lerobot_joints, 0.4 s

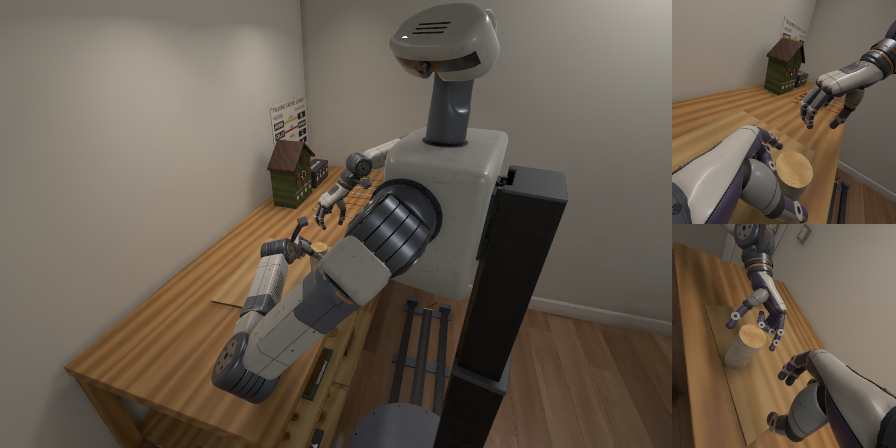R joints 73 76 -93 125 74 -40 2, 433 -230 150, 0 0 -100, 64 77 0, 46, tips 15 16 124, 24 78 125, 6 77 125, -10 40 66, -21 39 59. L joints 35 29 -64 106 60 -38 45, 421 -100 118, -37 -67 -64, -87 50 -1, 58, tips 14 3 125, 15 -97 125, 6 -43 74, -10 -40 65, -21 -39 59. Torso joints 814. Base. Camera -70 616 711, 43 -75 -50, -87 -49 -1
{"right_j1.pos": 73.1, "right_j2.pos": 75.7, "right_j3.pos": -92.9, "right_j4.pos": 125.3, "right_j5.pos": 73.6, "right_j6.pos": -39.9, "right_j7.pos": 2.3, "right_grip.pos": 48, "right_thumb_x.pos": 15.0, "right_thumb_y.pos": 16.2, "right_thumb_z.pos": 124.0, "right_index_x.pos": 23.7, "right_index_y.pos": 77.7, "right_index_z.pos": 125.1, "right_middle_x.pos": 6.3, "right_middle_y.pos": 77.4, "right_middle_z.pos": 125.3, "right_ring_x.pos": -9.6, "right_ring_y.pos": 40.4, "right_ring_z.pos": 65.6, "right_little_x.pos": -21.0, "right_little_y.pos": 39.5, "right_little_z.pos": 59.1, "left_j1.pos": 35.4, "left_j2.pos": 28.5, "left_j3.pos": -64.0, "left_j4.pos": 106.5, "left_j5.pos": 59.6, "left_j6.pos": -38.1, "left_j7.pos": 44.7, "left_grip.pos": 61, "left_thumb_x.pos": 14.5, "left_thumb_y.pos": 3.3, "left_thumb_z.pos": 124.6, "left_index_x.pos": 14.9, "left_index_y.pos": -96.8, "left_index_z.pos": 125.0, "left_middle_x.pos": 6.4, "left_middle_y.pos": -43.2, "left_middle_z.pos": 73.7, "left_ring_x.pos": -10.2, "left_ring_y.pos": -40.3, "left_ring_z.pos": 65.1, "left_little_x.pos": -21.2, "left_little_y.pos": -39.0, "left_little_z.pos": 58.9, "t1.pos": 813.9, "forward.pos": 0.0, "left.pos": 0.0, "turn_left.pos": 0.0}

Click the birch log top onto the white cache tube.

{"right_j1.pos": 73.0, "right_j2.pos": 75.8, "right_j3.pos": -92.9, "right_j4.pos": 125.3, "right_j5.pos": 73.7, "right_j6.pos": -39.8, "right_j7.pos": 2.2, "right_grip.pos": 48, "right_thumb_x.pos": 15.0, "right_thumb_y.pos": 15.9, "right_thumb_z.pos": 124.0, "right_index_x.pos": 23.6, "right_index_y.pos": 77.6, "right_index_z.pos": 125.1, "right_middle_x.pos": 5.9, "right_middle_y.pos": 78.1, "right_middle_z.pos": 125.3, "right_ring_x.pos": -9.6, "right_ring_y.pos": 40.4, "right_ring_z.pos": 65.6, "right_little_x.pos": -20.8, "right_little_y.pos": 39.5, "right_little_z.pos": 59.2, "left_j1.pos": 40.8, "left_j2.pos": 36.6, "left_j3.pos": -59.9, "left_j4.pos": 108.3, "left_j5.pos": 74.9, "left_j6.pos": -40.9, "left_j7.pos": 37.4, "left_grip.pos": 61, "left_thumb_x.pos": 14.6, "left_thumb_y.pos": 3.9, "left_thumb_z.pos": 124.2, "left_index_x.pos": 14.7, "left_index_y.pos": -97.5, "left_index_z.pos": 125.3, "left_middle_x.pos": 6.4, "left_middle_y.pos": -43.5, "left_middle_z.pos": 74.8, "left_ring_x.pos": -10.2, "left_ring_y.pos": -40.3, "left_ring_z.pos": 66.2, "left_little_x.pos": -20.8, "left_little_y.pos": -39.3, "left_little_z.pos": 59.7, "t1.pos": 813.9, "forward.pos": -0.1, "left.pos": 0.1, "turn_left.pos": 0.0}
